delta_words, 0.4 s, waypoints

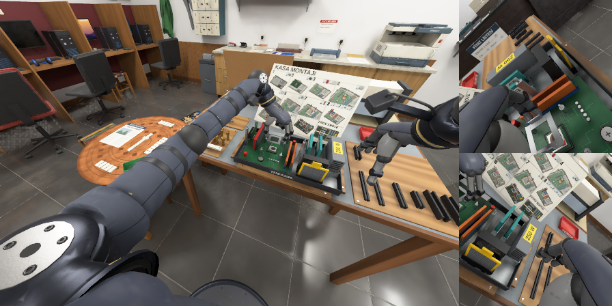R 332 266 254, 0 100 0, 44 0 90, 96, tips 15 -12 123, 21 106 124, 4 106 125, -13 107 122, -28 104 102. L 186 372 499, 0 100 -1, -91 0 42, 48, tips 15 -15 124, 23 -78 125, 7 -78 126, -10 -41 57, -22 -41 51. Base. Camera 1262, 0 68 73, 100 0 0

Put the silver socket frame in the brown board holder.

R right 0t500500500 L left 51 up 42 away 25 ccw 12 close 14t501488498i499506499m500506499r500500500l500500500 B500500500
